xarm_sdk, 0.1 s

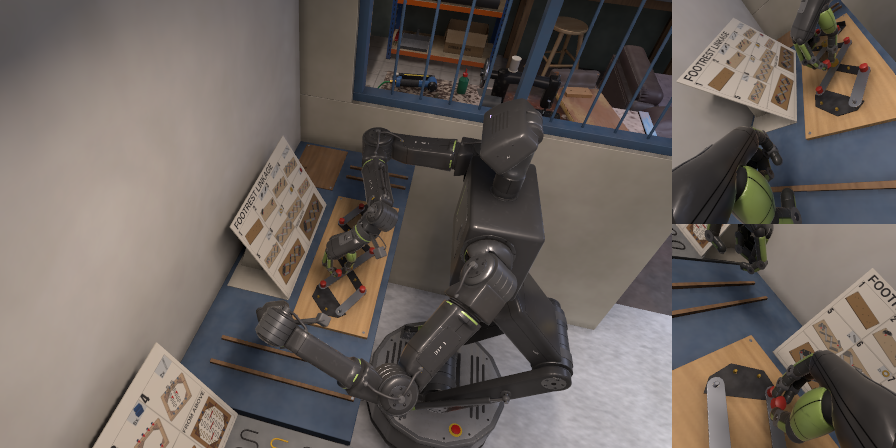R 396 97 899, 0 0 -100, 95 30 0, 9, tips 15 34 124, 24 58 125, 6 59 125, -10 42 56, -22 42 51. L 490 340 920, 0 0 -100, -38 93 0, 18, tips 17 -24 106, 17 -70 108, 6 -43 74, -10 -40 66, -21 -39 60. Base. Camera 270 936 1950, 12 -69 -71, -98 -21 4
right.set_servo_cartesian([396.4, 97.2, 899.2, -179.7, -0.1, 107.6])
right.set_gripper_position(84)
right.move_thumb(15.1, 34.0, 123.8)
right.move_index(24.4, 57.8, 125.2)
right.move_middle(6.2, 59.1, 125.0)
right.move_ring(-10.0, 42.3, 56.2)
right.move_little(-21.9, 41.8, 50.8)
left.set_servo_cartesian([489.9, 339.7, 919.6, 179.9, -0.3, -157.9])
left.set_gripper_position(156)
left.move_thumb(16.6, -24.1, 106.3)
left.move_index(16.8, -70.5, 107.6)
left.move_middle(6.4, -43.1, 73.9)
left.move_ring(-9.9, -40.0, 65.9)
left.move_little(-21.2, -38.8, 59.8)
base.move(0.0, 0.0, 0.0)

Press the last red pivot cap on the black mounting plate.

right.set_servo_cartesian([380.7, 149.4, 900.1, -179.8, -0.2, 107.7])
right.set_gripper_position(0)
right.move_thumb(16.0, 45.9, 120.0)
right.move_index(22.8, 51.2, 122.9)
right.move_middle(6.0, 54.5, 122.8)
right.move_ring(-10.5, 41.7, 56.8)
right.move_little(-21.5, 41.9, 50.6)
left.set_servo_cartesian([489.7, 339.8, 919.8, 180.0, -0.3, -157.9])
left.set_gripper_position(157)
left.move_thumb(16.4, -23.3, 106.0)
left.move_index(16.7, -71.0, 107.7)
left.move_middle(6.4, -43.1, 74.0)
left.move_ring(-10.0, -40.4, 65.4)
left.move_little(-20.9, -38.7, 59.8)
base.move(0.2, 0.1, 0.0)
